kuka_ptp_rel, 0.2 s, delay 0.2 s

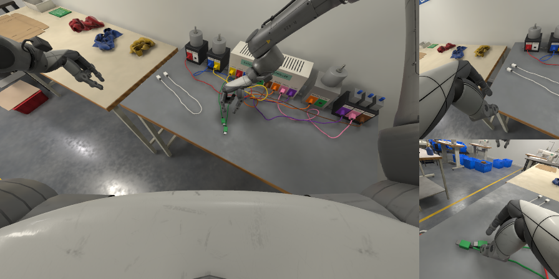R joints 111 38 -136 93 -162 -41 -82, 527 -88 903, -42 9 -90, 19 98 1, 12, tips 15 30 134, 17 71 136, 6 47 80, -11 44 71. L joints 114 107 -123 116 -94 35 -125, 534 387 1048, 8 -33 -94, -97 -26 0, 11, tips 15 -31 135, 17 -70 136, 7 -47 81, -11 -43 72. Torso joints 710. Base. Head 0 62. Camera 126 -1 1389, 46 0 -89, 0 -100 0

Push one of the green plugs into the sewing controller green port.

R: PTP_REL {A1 -0.16, A2 -0.01, A3 0.02, A4 -0.26, A5 -0.07, A6 -0.21, A7 0.02}
R: GRIP(12.7)
L: PTP_REL {A1 -0.02, A2 -0.28, A3 -0.01, A4 -0.11, A5 -0.04, A6 -0.02, A7 0.19}
L: GRIP(11.0)
SET_base({forward -0.4, left 0.2, turn_left 0.02})
